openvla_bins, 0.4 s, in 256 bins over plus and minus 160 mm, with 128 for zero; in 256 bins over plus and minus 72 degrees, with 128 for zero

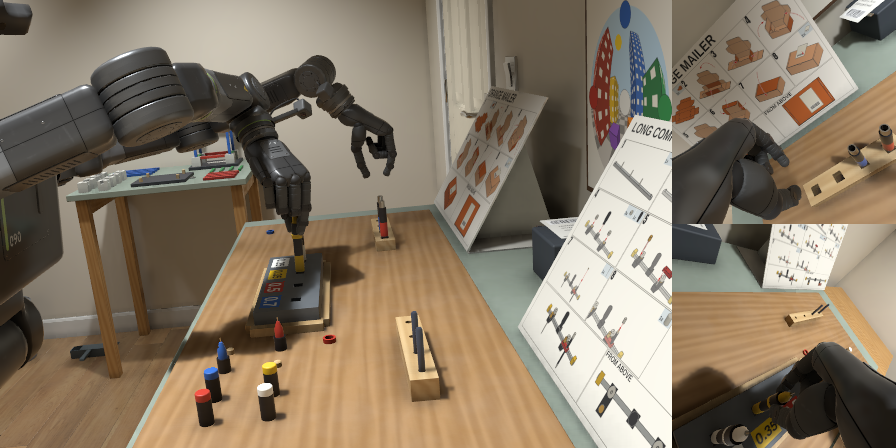R -63 2 1064, 10 96 24, 54 15 -83, 4, tips 15 33 124, 16 58 125, 7 45 63, -10 43 56, -22 42 51. L 81 -108 1366, 9 97 24, -100 9 2, 13, tips 15 -27 125, 15 -67 125, 6 -43 74, -10 -40 66, -21 -39 60. Base. Camera 371, -10 -97 -24

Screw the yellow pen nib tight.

128 128 128 129 135 130 0 128 128 128 128 128 128 128 128 128 128 128 128 128 128 128 128 128 128 128 128 128 34 128 128 128 128 128 128 128 128 128 128 128 128 128 128 128 128 128 128
